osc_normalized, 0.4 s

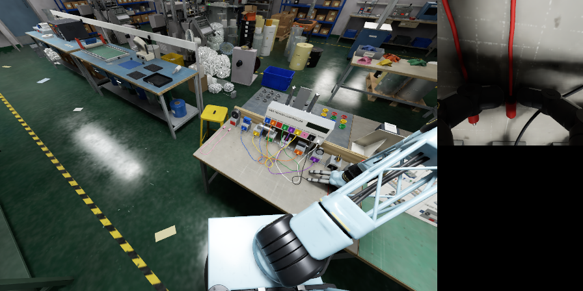R 408 -543 4, 20 -8 -98, 55 83 5, 14, tips 0 -19 157, 30 124 157, 0 18 160, -30 125 157. Base. Camera 17 199 902, 65 -3 -76, -5 -100 0

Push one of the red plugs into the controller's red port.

[-0.002, 0.003, -0.008, 0.000, 0.000, 0.000, 0.97, 0.000, 0.038, 0.003, 0.000, -0.015, 0.015, 0.000, -0.054, 0.000, 0.000, 0.000, 0.000, 0.000, 0.000, 0.000]
